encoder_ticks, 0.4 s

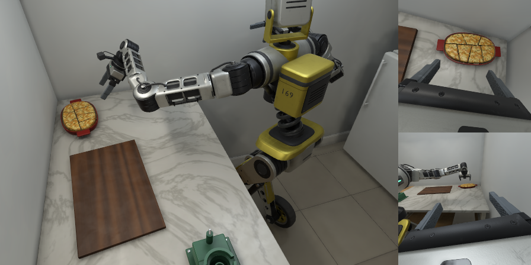R joints -10 48 35 134 -52 66 -51, 314 -199 289, 31 95 -7, 94 -30 17, 110. L joints 68 55 -57 82 -145 99 82, 546 492 147, 24 60 -77, 93 -37 0, 109. Torso joints 356. Base. Camera -505 843 760, 59 -50 -64, -64 -77 0
1939,2591,2445,3577,1461,2800,1472,110,2823,2668,1397,2976,393,3178,2980,109,356,0,0,2048

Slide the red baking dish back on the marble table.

1941,2593,2446,3577,1462,2799,1475,110,2837,2668,1384,2975,399,3181,2983,109,355,0,0,2048
